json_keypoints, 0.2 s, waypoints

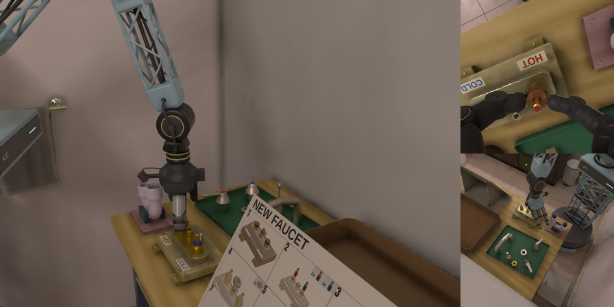R 582 -66 883, 0 1 -100, 7 100 0, 27, tips 0 -27 158, 30 121 160, 0 24 160, -30 121 160. Camera 597 -1047 1453, 11 93 -36, 99 -12 -1
{"arm": {"points": [582.2, -66.4, 1002.6, 580.2, -89.3, 882.5, 583.5, -42.3, 882.8], "thumb": [0.0, -26.7, 157.6], "index": [30.3, 120.8, 159.8], "middle": [0.0, 23.7, 160.2], "ring": [-30.3, 121.3, 160.1]}}

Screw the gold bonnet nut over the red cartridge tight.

{"arm": {"points": [582.0, -66.4, 1002.7, 574.9, -80.2, 882.6, 589.0, -51.3, 882.8], "thumb": [0.0, -19.7, 154.6], "index": [30.3, 112.8, 165.8], "middle": [0.0, 10.7, 154.2], "ring": [-30.3, 113.3, 167.1]}}
